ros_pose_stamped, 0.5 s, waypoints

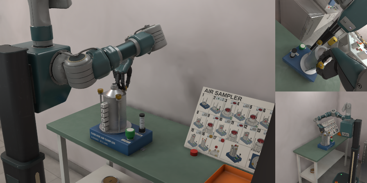R 486 -48 257, 1 0 -100, -100 0 -1, 18, tips 16 31 124, 24 63 125, 6 66 125, -10 40 61, -21 39 55. Base. Camera -692 -896 772, 78 51 -35, 55 -84 -1
pose: {position: {x: 0.4859, y: -0.0483, z: 0.2574}, orientation: {x: -0.709, y: 0.706, z: -0.004, w: 0.000}}
gripper: {position: 0.0184}
thumb: {thumb_x: 0.0163, thumb_y: 0.0308, thumb_z: 0.1236}
index: {index_x: 0.0240, index_y: 0.0627, index_z: 0.1249}
middle: {middle_x: 0.0058, middle_y: 0.0657, middle_z: 0.1252}
ring: {ring_x: -0.0096, ring_y: 0.0400, ring_z: 0.0611}
little: {little_x: -0.0207, little_y: 0.0392, little_z: 0.0552}
base: {forward: 0.0000, left: 0.0000, turn_left: 0.000}

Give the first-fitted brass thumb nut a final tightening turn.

pose: {position: {x: 0.4869, y: -0.0476, z: 0.2579}, orientation: {x: -0.441, y: 0.897, z: 0.000, w: 0.004}}
gripper: {position: 0.0032}
thumb: {thumb_x: 0.0186, thumb_y: 0.0610, thumb_z: 0.1105}
index: {index_x: 0.0210, index_y: 0.0477, index_z: 0.1189}
middle: {middle_x: 0.0058, middle_y: 0.0487, middle_z: 0.1172}
ring: {ring_x: -0.0096, ring_y: 0.0410, ring_z: 0.0573}
little: {little_x: -0.0210, little_y: 0.0402, little_z: 0.0526}
base: {forward: 0.0002, left: 0.0001, turn_left: 0.001}
